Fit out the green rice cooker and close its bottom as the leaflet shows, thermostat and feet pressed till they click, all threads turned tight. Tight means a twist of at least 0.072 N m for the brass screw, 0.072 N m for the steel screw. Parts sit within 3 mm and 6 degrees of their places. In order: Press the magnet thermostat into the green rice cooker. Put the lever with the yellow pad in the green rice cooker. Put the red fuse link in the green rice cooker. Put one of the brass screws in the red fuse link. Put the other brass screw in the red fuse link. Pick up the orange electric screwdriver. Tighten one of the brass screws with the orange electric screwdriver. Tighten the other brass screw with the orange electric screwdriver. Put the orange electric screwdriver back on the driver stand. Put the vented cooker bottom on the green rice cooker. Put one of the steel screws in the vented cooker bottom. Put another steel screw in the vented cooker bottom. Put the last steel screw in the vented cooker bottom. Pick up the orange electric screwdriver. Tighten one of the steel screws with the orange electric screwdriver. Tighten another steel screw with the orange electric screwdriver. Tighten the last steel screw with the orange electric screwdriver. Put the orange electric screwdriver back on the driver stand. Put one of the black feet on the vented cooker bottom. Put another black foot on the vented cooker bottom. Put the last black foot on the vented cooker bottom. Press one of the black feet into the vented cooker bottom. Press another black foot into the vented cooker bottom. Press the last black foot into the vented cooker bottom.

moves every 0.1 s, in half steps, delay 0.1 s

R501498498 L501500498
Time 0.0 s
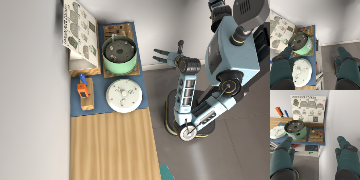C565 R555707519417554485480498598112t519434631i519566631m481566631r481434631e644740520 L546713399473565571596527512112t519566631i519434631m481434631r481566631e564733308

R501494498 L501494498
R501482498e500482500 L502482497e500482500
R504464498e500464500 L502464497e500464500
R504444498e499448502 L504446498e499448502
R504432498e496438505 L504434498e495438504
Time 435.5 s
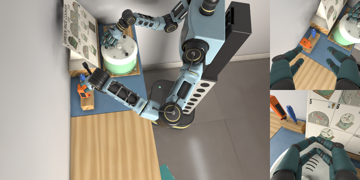C565 R459748444433566465454500589000t519496631i519509630m481509631r481496629e562745485 L452719363470587540579500561063t519539631i519460631m481461631r481540631e536686310

R503492502i500496499
R518472496501494498500
R539456487501486498500
R570454472500474500500
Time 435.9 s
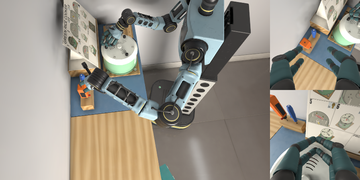C565 R460747444434567465453500588000t519496631i519509630m481509631r481496630e561745485 L451720363470587540579500561063t519539631i519460631m481461631r481540631e536686310

R597470462500464500500
R613488456500458500500e544518524
R617496454500456500500e547520527
R617502454500456500500
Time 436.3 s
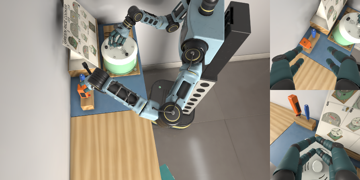C565 R475742437441567454438500578000t519496631i519509631m481509631r481496630e565747487 L452719363470587540579500561063t519539631i519460631m481461631r481540631e537686310

R608504457500458500500
R583516467498466499500
R555526478498478499500
R531532488
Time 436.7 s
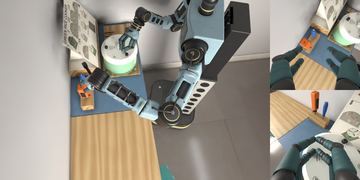C565 R490743431452566443423499564000t519496631i519509631m481509631r481496630e573749490 L452720363470587540579500561063t519539631i519460631m481461631r481540631e537686310

R515532496
R507528500
R505524504500498500500
R503518502
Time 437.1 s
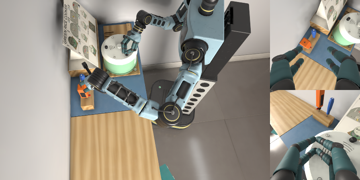C565 R492748429454566441421500562000t519496631i519509631m481509631r481496629e577750492 L452720363470587540579500561063t519539631i519460631m481461631r481540631e537686310

R503520502
R500522503
R500522503t500501499
hold
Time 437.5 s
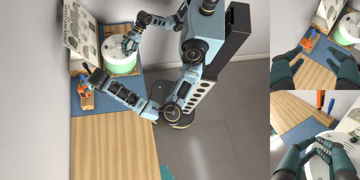C565 R493748429453566441421499561000t519496631i519509631m481510631r481497629e577750492 L452720363470587540579500561063t519539631i519460631m481461631r481540631e537686310

R499522504
Rt500502499
hold
Rm500494498
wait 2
R499508504
R503492507
R508468520501502498500
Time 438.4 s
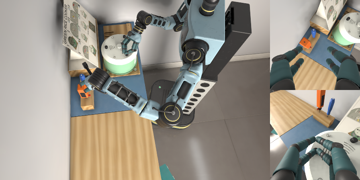C565 R493748429454566441421499561000t519495630i519508630m481510631r481497629e577751492 L452720363470587540579500561063t519539631i519460631m481461631r481540631e536686310

R517444537500506500500
R531432562497510500500t500495501i500503500m500502500r500496501
R545438584496514502500t500482501i500515501m500514501r500483502
R552448599496516502500t500474501i500523501m500521501r500475502
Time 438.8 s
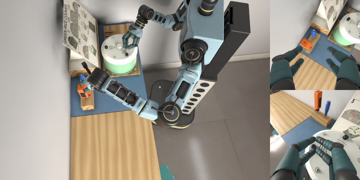C565 R495741436452566442423500564000t519493631i519509630m481510631r481494630e577750493 L451720363470587540579500561063t519539631i519460631m481461631r481540631e537686310

R553454608496516502500m500519500r500477501
R548458604496516502500t500488499
R536468580
R521480550r500498499
